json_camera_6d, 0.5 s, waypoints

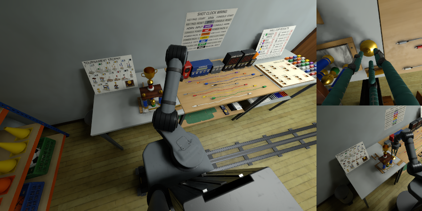R 120 -128 946, 0 55 83, 71 -58 39, 39. Base. Head -17 56. Camera 1564, 0 -56 -83
{"arm": {"position": [0.120, -0.128, 0.946], "rotation": [-0.702, -0.594, 0.392, 0.712, -0.584, 0.390], "gripper": 0.039}, "base": [0.000, 0.000, 0.000], "head": [-0.296, 0.981]}

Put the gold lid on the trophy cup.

{"arm": {"position": [0.118, -0.103, 0.984], "rotation": [-0.702, -0.594, 0.392, 0.712, -0.584, 0.390], "gripper": 0.040}, "base": [0.000, 0.000, 0.000], "head": [-0.297, 0.981]}
